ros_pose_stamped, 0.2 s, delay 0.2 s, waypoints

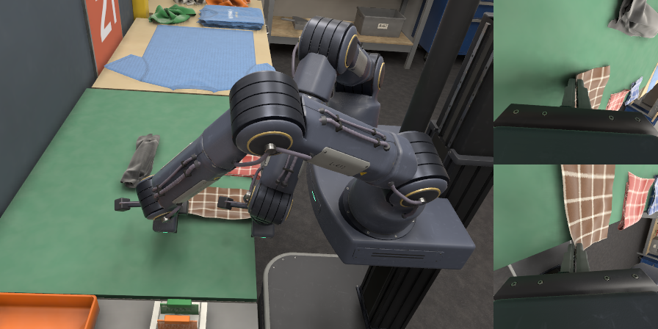R 307 84 761, 0 -61 -79, 0 -79 61, 2. L 517 84 761, 0 -61 -79, 0 -79 61, 3. Base. Camera 388 756 1443, -4 -79 -61, -100 0 7
right_pose: {position: {x: 0.3070, y: 0.0842, z: 0.7612}, orientation: {x: 0.946, y: 0.000, z: 0.001, w: 0.323}}
right_gripper: {position: 0.0024}
left_pose: {position: {x: 0.5173, y: 0.0835, z: 0.7612}, orientation: {x: 0.946, y: 0.001, z: -0.001, w: 0.325}}
left_gripper: {position: 0.0025}
base: {forward: 0.0000, left: 0.0000, turn_left: 0.000}

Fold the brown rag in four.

right_pose: {position: {x: 0.3074, y: 0.0841, z: 0.7611}, orientation: {x: 0.946, y: 0.000, z: 0.001, w: 0.323}}
right_gripper: {position: 0.0164}
left_pose: {position: {x: 0.5167, y: 0.0838, z: 0.7614}, orientation: {x: 0.946, y: 0.001, z: -0.001, w: 0.324}}
left_gripper: {position: 0.0165}
base: {forward: -0.0003, left: -0.0007, turn_left: 0.000}
